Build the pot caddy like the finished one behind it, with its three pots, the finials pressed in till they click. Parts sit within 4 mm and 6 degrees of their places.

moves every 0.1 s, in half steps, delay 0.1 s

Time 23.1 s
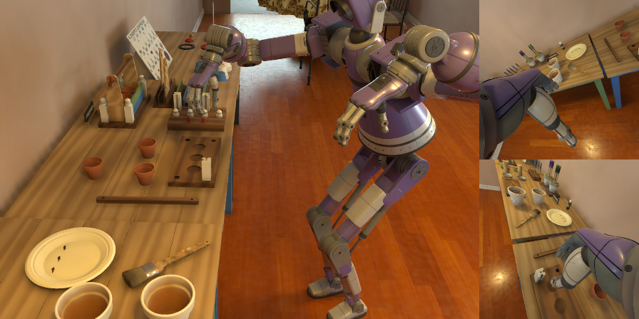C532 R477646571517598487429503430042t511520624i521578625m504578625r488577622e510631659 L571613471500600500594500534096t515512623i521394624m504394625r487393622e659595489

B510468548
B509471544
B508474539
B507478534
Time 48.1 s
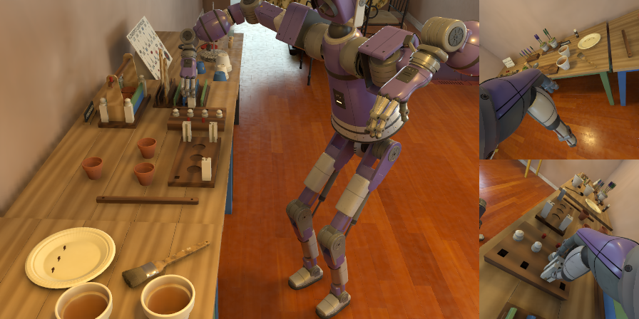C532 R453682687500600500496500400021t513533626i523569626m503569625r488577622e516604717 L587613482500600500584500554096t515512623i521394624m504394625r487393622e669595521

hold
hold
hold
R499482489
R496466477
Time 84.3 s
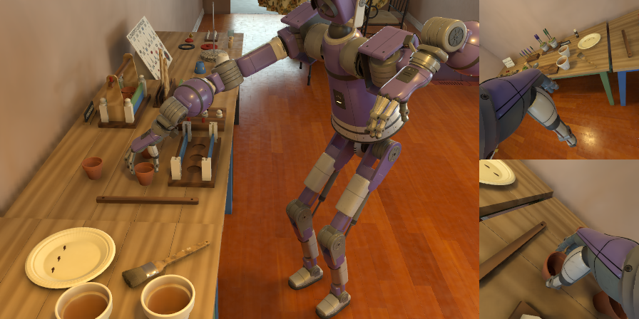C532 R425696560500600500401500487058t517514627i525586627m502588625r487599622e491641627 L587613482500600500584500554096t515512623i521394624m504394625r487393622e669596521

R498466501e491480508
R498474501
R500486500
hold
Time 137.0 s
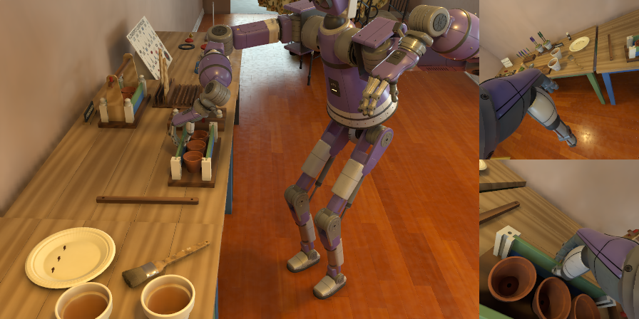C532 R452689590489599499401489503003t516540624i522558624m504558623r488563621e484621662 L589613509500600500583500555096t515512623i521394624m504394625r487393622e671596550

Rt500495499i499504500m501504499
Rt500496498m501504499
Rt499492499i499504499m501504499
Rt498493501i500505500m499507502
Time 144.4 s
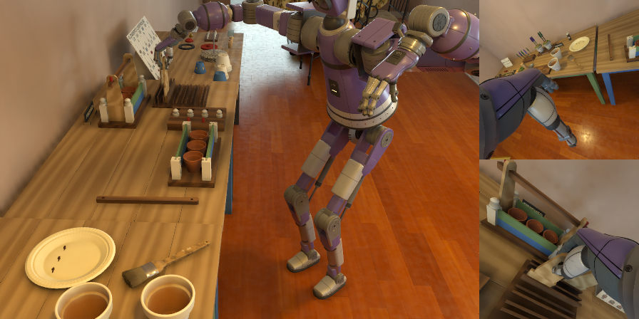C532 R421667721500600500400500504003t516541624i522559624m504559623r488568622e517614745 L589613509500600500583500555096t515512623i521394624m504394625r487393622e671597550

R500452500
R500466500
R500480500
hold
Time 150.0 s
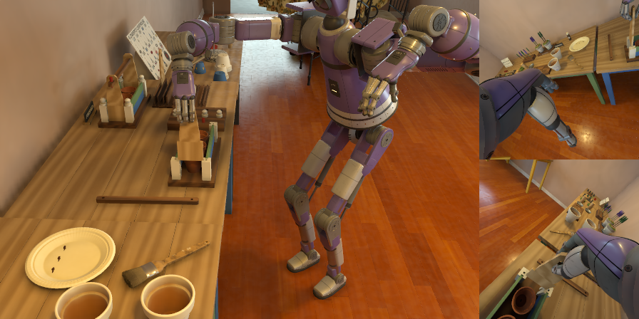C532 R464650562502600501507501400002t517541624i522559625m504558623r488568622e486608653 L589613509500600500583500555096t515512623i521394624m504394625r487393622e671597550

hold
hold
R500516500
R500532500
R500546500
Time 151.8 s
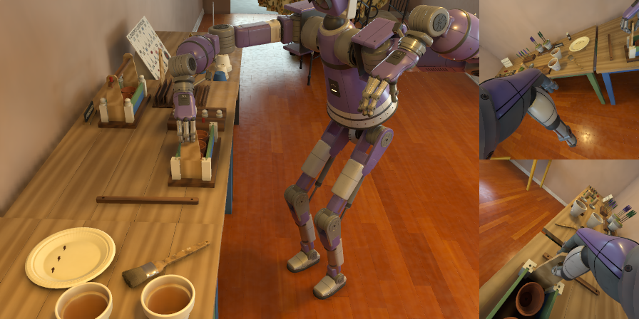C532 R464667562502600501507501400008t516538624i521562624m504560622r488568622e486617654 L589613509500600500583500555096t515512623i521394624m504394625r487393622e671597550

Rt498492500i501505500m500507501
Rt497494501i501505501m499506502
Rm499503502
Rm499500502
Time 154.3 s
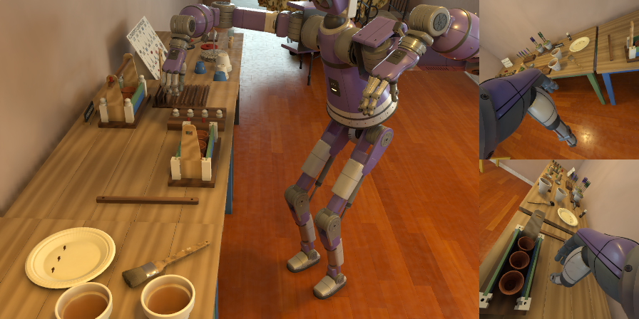C532 R448650615501600500466500406026t515526624i521567625m504567625r488568622e485607703 L589613509500600500583500555096t515512623i521394624m504394625r487393622e671596550

R468504615502532499500
R471506615502532499500
R472506617500532500500
R473504614501532502500
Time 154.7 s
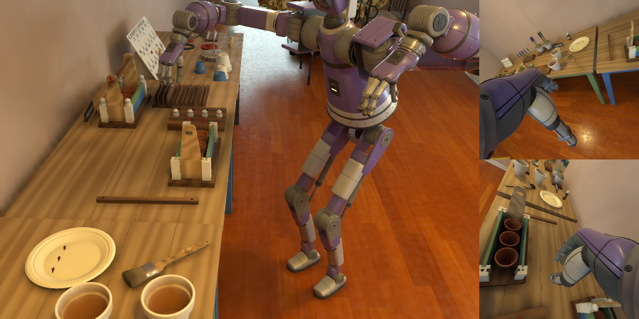C532 R442651638502600500446501416026t515526624i521567625m504567625r488568622e492610720 L589613509500600500583500555096t515512623i521394624m504394625r487393622e671596550

R473502614501532502500
R474502616502532499500
R472502617502534499500
R470502618500534500500
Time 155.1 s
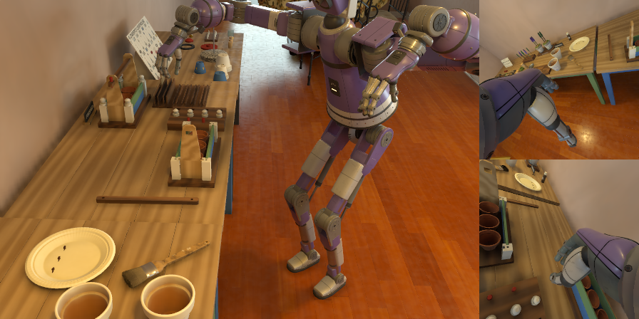C532 R437652662501600500428501431026t515526624i521567625m504567625r488568622e502611733 L589613509500600500583500555096t515512623i521394624m504394625r487393622e671596550

R471500615500532500500
R473500614501532502500
R471498615501534502500e534506527
R470496614501532502500e528508521
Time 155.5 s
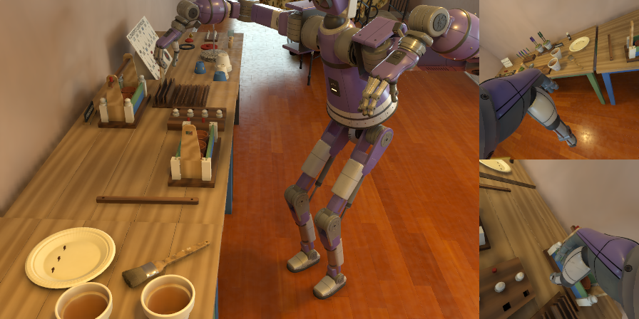C532 R431652686500600499414500450026t515526624i521567625m504567625r488568622e511611741 L589613509500600500583500555096t515512623i521394624m504394625r487393622e671596550

R470496614502532499500e521508516
R468494615500532500500e517502513
R468496615500534500500e512502509
R468496615501532502500e506500506
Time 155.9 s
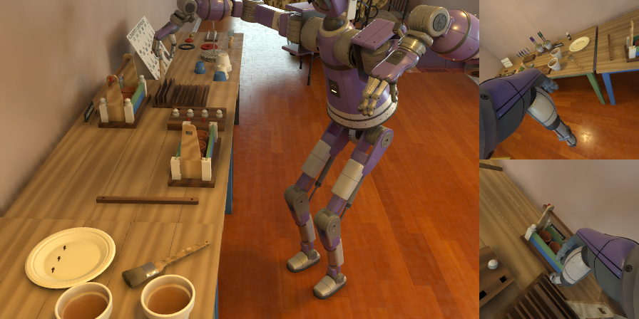C532 R425651710500600499404500471026t515526624i521567625m504567625r488568622e515613745 L589613509500600500583500555096t515512623i521394624m504394625r487393622e671597549

R469496612503532501500e498500501
R467496615503532501500e491498496
R467500613502532499500
R469502603501524502500
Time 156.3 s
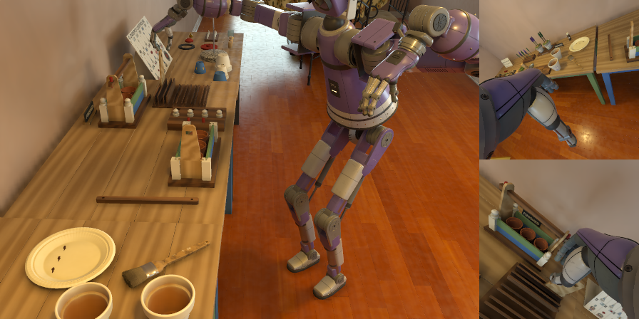C532 R418650733500600499400500494026t515526624i521567625m504567625r488568622e516613745 L589613509500600500583500555096t515512623i521394624m504394625r487393622e671597550

R471504590501516502500
R478508567
R487510542503502501500
R493508520
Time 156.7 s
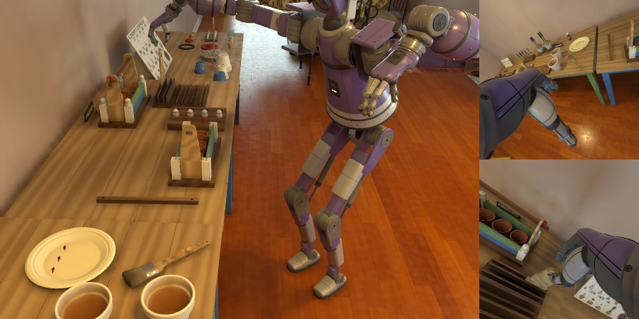C532 R413651750500600499400500504026t515526624i521567625m504567625r488568622e510612741 L589613509500600500583500555096t515512623i521394624m504394625r487393622e671597550

hold
hold
hold
R500516500
R498534501
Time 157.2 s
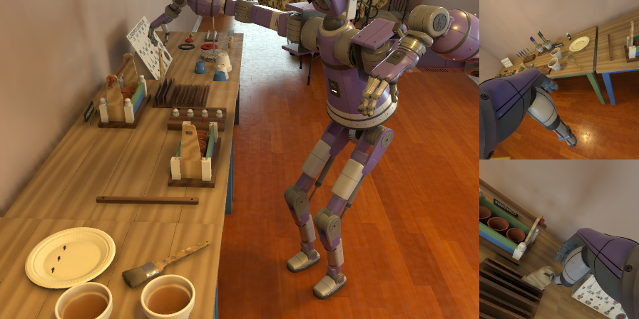C532 R413652752500600500400500504026t515526624i521567625m504567625r488568622e509612740 L589613509500600500583500555096t515512623i521394624m504394625r487393622e671597550

R498548501
R500550500
R500552500
R500552500
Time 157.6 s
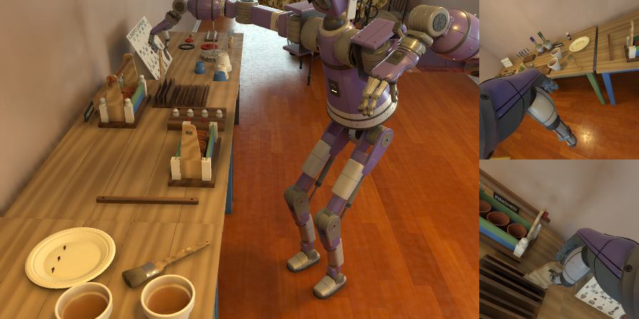C532 R412660752500600500400500504026t515526624i521567625m504567625r488568622e510613740 L589613509500600500583500555096t515512623i521394624m504394625r487393622e671597550

R500546500
R500532500
R500518500
hold
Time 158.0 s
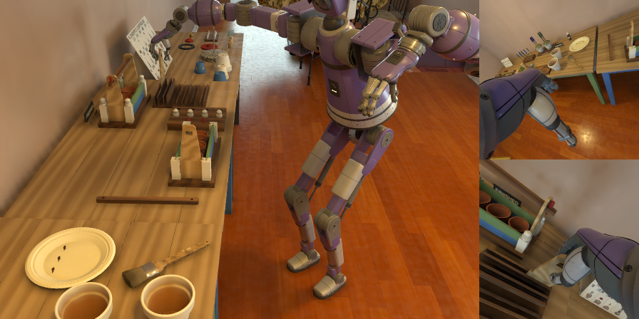C532 R412669752500600500400500504026t515526624i521567625m504567625r488568622e509614740 L589613509500600500583500555096t515512623i521394624m504394625r487393622e671597550

hold
hold
Rt500509500i501496500m499495500
Rt500510500i501493499m500492497
Rt501511500i500493499m500492497
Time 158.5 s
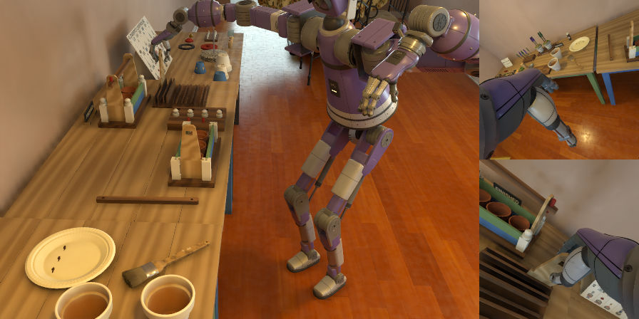C532 R412670752500600500400500504024t515527624i521566625m504567625r488568622e509615740 L589613509500600500583500555096t515512623i521394624m504394625r487393622e671597550

Rt502513498i500492498m500492497
Rt502512497i499493498m500493498
Rt502512497i499493498m500493498
Rt502518494i499492497m501493497
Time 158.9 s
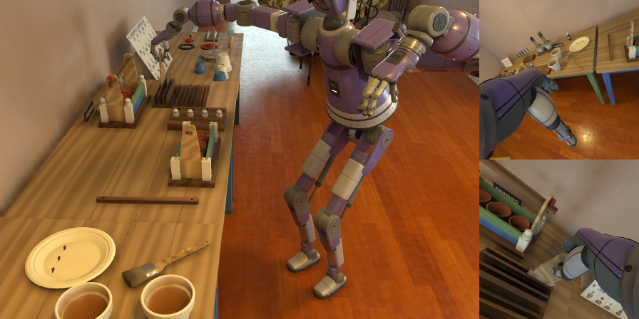C532 R412670752500600500400500504004t516539624i521558624m504558623r488568622e509615740 L589613509500600500583500555096t515512623i521394624m504394625r487393622e671597550

Ri500492497
Rt501519493
Rt501519492
Rt500520492
Rt500521491
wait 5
R500484500
R500466500
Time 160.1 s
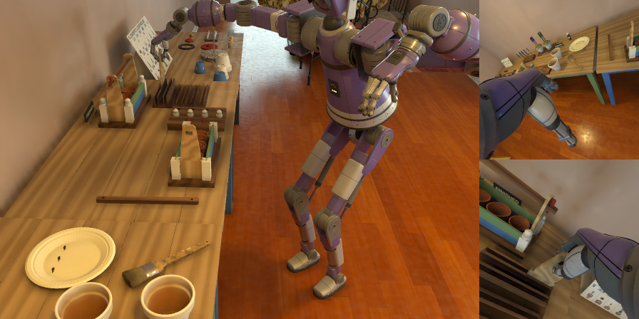C532 R412670752500600500400500504002t516541624i522558624m504558623r488568622e509615740 L589613509500600500583500555096t515512623i521394624m504394625r487393622e671597550

R500450500
R500446500
R499450498
R499464498
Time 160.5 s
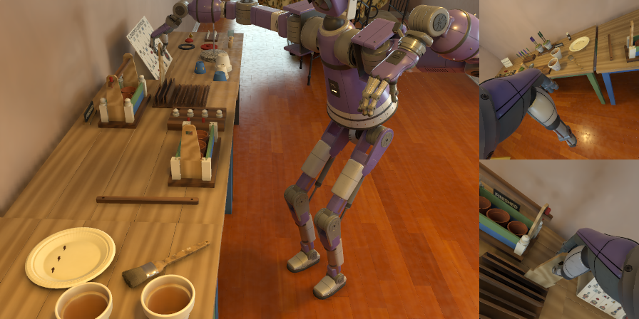C532 R412662752500600500400500504002t516541624i522558624m504558623r488568622e510613740 L589613509500600500583500555096t515512623i521394624m504394625r487393622e671597550

R500482500
hold
hold
hold
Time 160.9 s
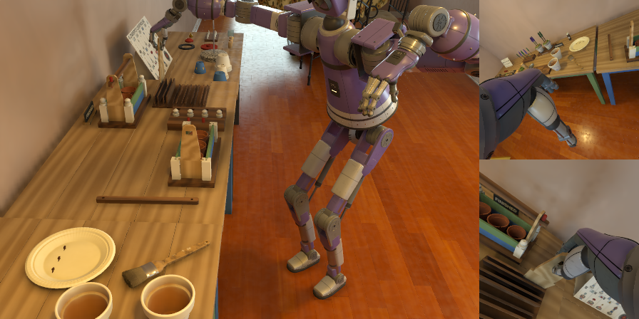C532 R412657752500600500400500504002t516541624i522558624m504558623r488568622e510613740 L589613509500600500583500555096t515512623i521394624m504394625r487393622e671597550

R507492484500494500500
R514484464500486500500
R524478441500478500500
R532480422500470500500
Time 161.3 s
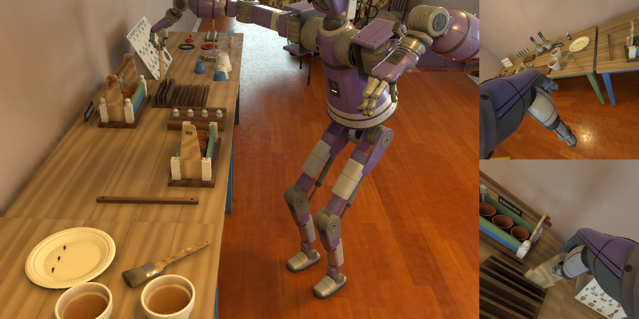C532 R414655749500600500400500499002t516541624i522558624m504558623r488568622e511613742 L589613509500600500583500555096t515512623i521394624m504394625r487393622e671597550

R537484408499466498500
R541486398499464498500
R542488396500462500500
R543490397500462500500e513506511
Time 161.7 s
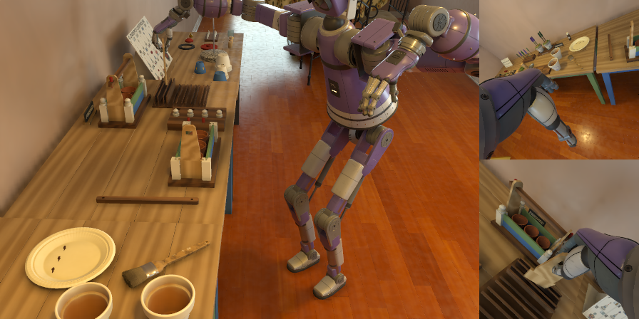C532 R421652731500600501403500477002t516541624i522558624m504558623r488568622e517612746 L589613509500600500583500555096t515512623i521394624m504394625r487393622e671597550

R543490397499464498500
R541490398499464498500
R542488396499462498500
R542490396499462498500
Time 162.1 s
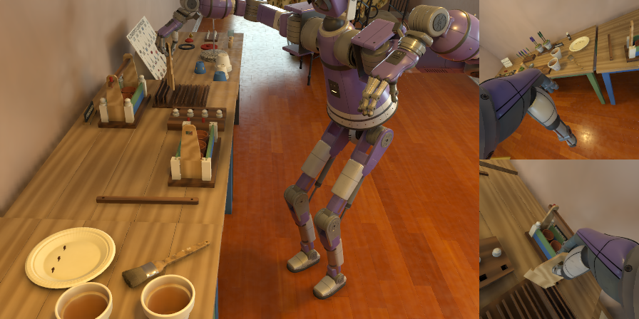C532 R429650710499600501412500453002t516541624i522558624m504558623r488568622e519612747 L589613509500600500583500555096t515512623i521394624m504394625r487393622e670597549

R542488396497462499500
R541488398498464501500
R542488400500464500500
R544488399500464500500
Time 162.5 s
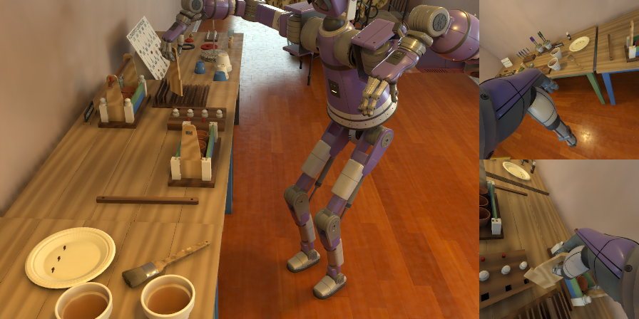C532 R438647689499600501427500431002t516541624i522558624m504558623r488568622e516612745 L589613509500600500583500555096t515512623i521394624m504394625r487393622e670597549

R545492401499464498500
R546492398499462498500
R544494399500464500500e459496468
R544494399498464501500e457494465
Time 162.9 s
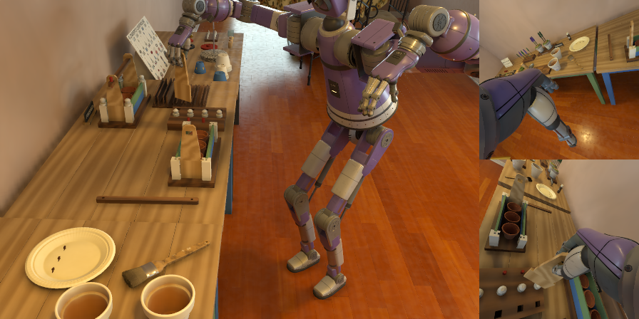C532 R447645668499600501448500415002t516541624i522558624m504558623r488568622e510612740 L589613509500600500583500555096t515512623i521394624m504394625r487393622e670597549

R546494398498464501500e456494458
R547498400499464498500e454498450
R543498402500464500500e453494446
R543500402500464500500e453494442
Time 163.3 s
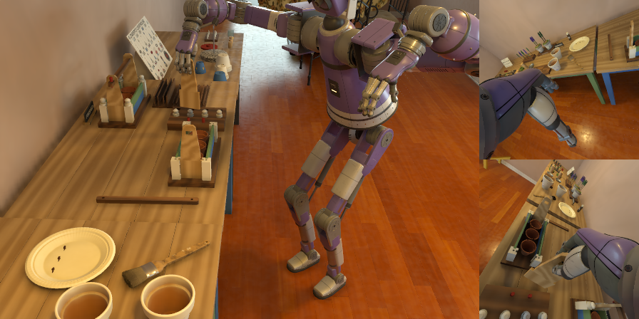C532 R457644647499600500471500404002t516541624i522558624m504558623r488568622e501611732 L589613509500600500583500555096t515512623i521394624m504394625r487393622e671597550

R537504412500468500500
R534508426499472498500
R522512450497482499500
R512520473
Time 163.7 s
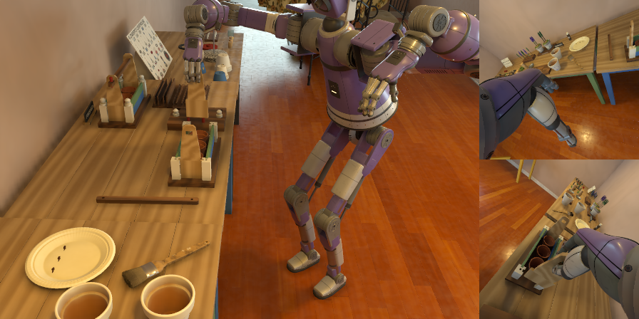C532 R465645629499600500495500400002t516541624i522558624m504558623r488568622e492611720 L589613509500600500583500555096t515512623i521394624m504394625r487393622e670598549

R504514491498496501500
hold
R500500500500500500500
hold
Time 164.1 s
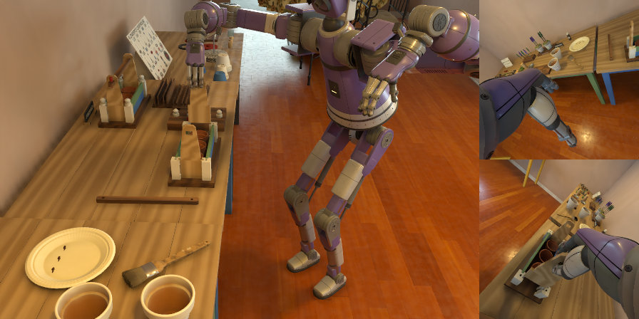C532 R466648625499600499499499400002t516541624i522558624m504558623r488568622e491612718 L589613509500600500583500555096t515512623i521394624m504394625r487393622e670598549

hold
R499504503e505488504 Le504486502
R498508505
R498512505
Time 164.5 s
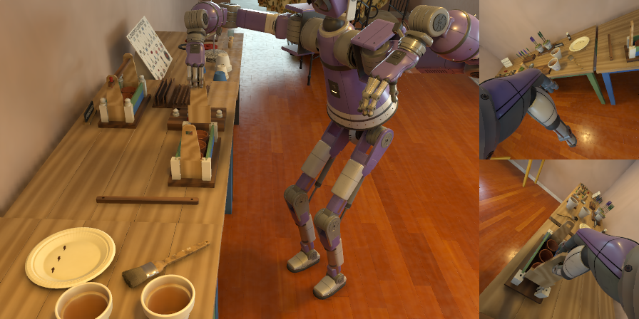C532 R467648625499600500499500400002t516541624i522558624m504558623r488568622e491611718 L589613509500600500583500555096t515512623i521394624m504394625r487393622e671597549

R500520504
R500508500501500502500
hold
hold
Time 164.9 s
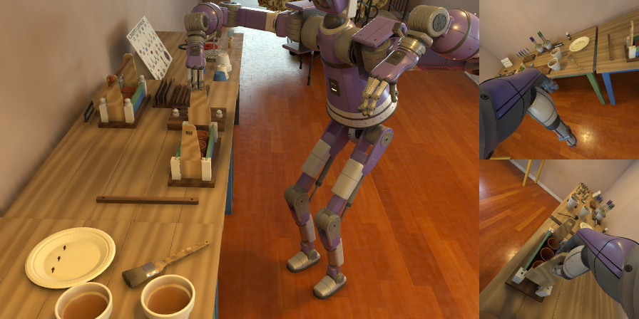C532 R466651626499600500499500400002t516541624i522558624m504558623r488568622e491611718 L589613509500600500583500555096t515512623i521394624m504394625r487393622e671596550

hold
R500514500
R500530500
R500544500
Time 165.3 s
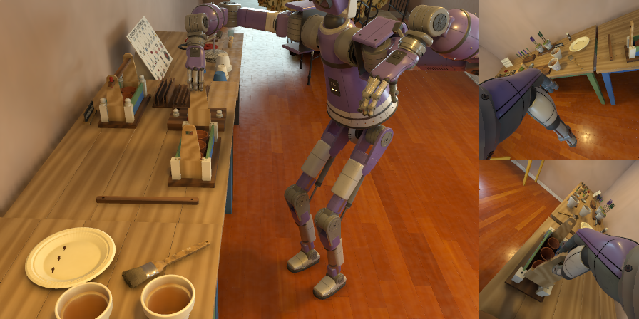C532 R466652626498600500499500400002t516541624i522558624m504558623r488568622e491611718 L589613509500600500583500555096t515512623i521394624m504394625r487393622e671596550

R500548500
R500550500
R500548500
R500542500
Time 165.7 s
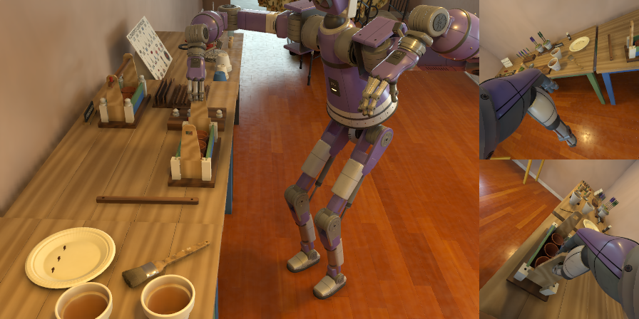C532 R466662626498600500499500400002t516541624i522558624m504558623r488568622e492614719 L589613509500600500583500555096t515512623i521394624m504394625r487393622e671596550

R500530500
R500516500
hold
hold
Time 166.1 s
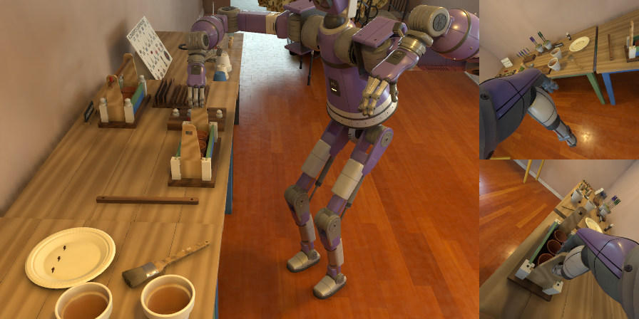C532 R466667626498600500499500400002t516541624i522558624m504558623r488568622e492616719 L589613509500600500583500555096t515512623i521394624m504394625r487393622e671596550

Rt497493500i499504500m500504500
Rt498494499m501504499
Rt499495499i498504500m501504500
Rt499492499i499504499m501504499
R500500500t498492500i500505500m500507501
